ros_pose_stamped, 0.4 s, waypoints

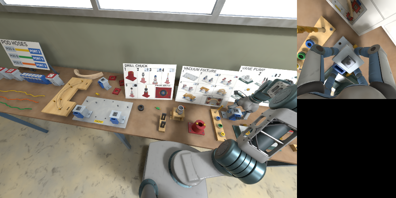R 471 -403 897, 0 0 -100, -2 -100 0, 66, tips 0 -43 156, 43 0 157, 0 41 156, -45 0 157. Base. Head 10 54. Camera 12 175 1549, 58 10 -81, 17 -99 0
pose: {position: {x: 0.4706, y: -0.4029, z: 0.8974}, orientation: {x: -1.000, y: 0.012, z: 0.000, w: 0.000}}
gripper: {position: 0.0656}
thumb: {thumb_x: 0.0000, thumb_y: -0.0431, thumb_z: 0.1560}
index: {index_x: 0.0435, index_y: 0.0000, index_z: 0.1566}
middle: {middle_x: 0.0000, middle_y: 0.0415, middle_z: 0.1565}
ring: {ring_x: -0.0453, ring_y: 0.0000, ring_z: 0.1570}
base: {forward: 0.0000, left: 0.0000, turn_left: 0.000}
head: {pan: 0.170, tilt: 0.940}

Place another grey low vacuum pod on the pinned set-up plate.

pose: {position: {x: 0.4709, y: -0.4034, z: 0.9287}, orientation: {x: -1.000, y: 0.012, z: -0.001, w: 0.000}}
gripper: {position: 0.0510}
thumb: {thumb_x: 0.0000, thumb_y: -0.0247, thumb_z: 0.1509}
index: {index_x: 0.0132, index_y: 0.0000, index_z: 0.1453}
middle: {middle_x: 0.0000, middle_y: 0.0141, middle_z: 0.1466}
ring: {ring_x: -0.0138, ring_y: 0.0000, ring_z: 0.1456}
